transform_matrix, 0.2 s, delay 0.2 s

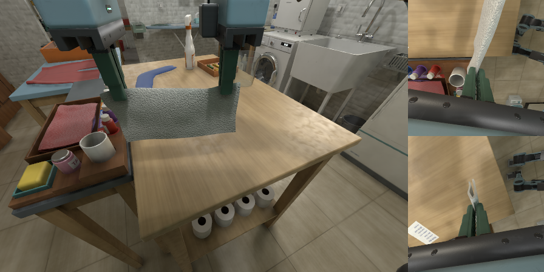R 493 -92 220, -1 1 -100, -100 -1 1, 4. L 494 91 222, -1 1 -100, -100 -1 1, 4. Base. Head -9 42. Camera 235 -13 338, 73 -11 -67, -15 -99 0
right matrix: 0.013 -1.000 -0.008 0.493 -1.000 -0.013 0.006 -0.092 -0.006 0.008 -1.000 0.220; gripper: 0.004
left matrix: 0.010 -1.000 -0.007 0.494 -1.000 -0.010 0.005 0.091 -0.005 0.007 -1.000 0.222; gripper: 0.004
base: 0.000 0.000 0.000
head: -0.153 0.734

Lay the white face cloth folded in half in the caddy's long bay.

right matrix: 0.004 -1.000 -0.007 0.493 -1.000 -0.004 0.007 -0.092 -0.007 0.007 -1.000 0.221; gripper: 0.000
left matrix: 0.002 -1.000 0.002 0.494 -1.000 -0.002 0.004 0.091 -0.004 -0.002 -1.000 0.222; gripper: 0.000
base: -0.012 0.062 -0.083
